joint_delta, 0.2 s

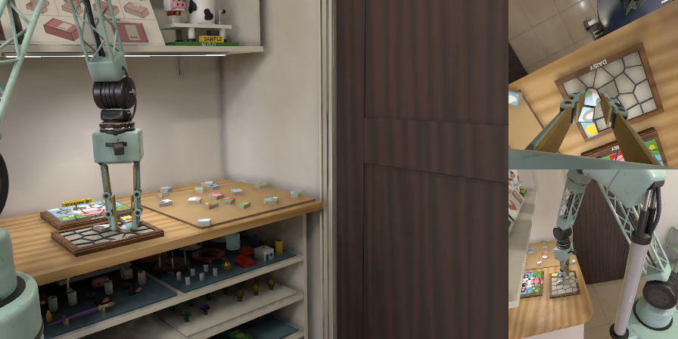R joints -40 32 125 1 23 -17, 496 393 45, 0 0 -100, -83 55 0, 40. Torso joints 7. Base. Camera -90 -884 425, 62 76 -18, 77 -64 -3

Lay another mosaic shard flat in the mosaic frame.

R500500500498500502510 B500500500
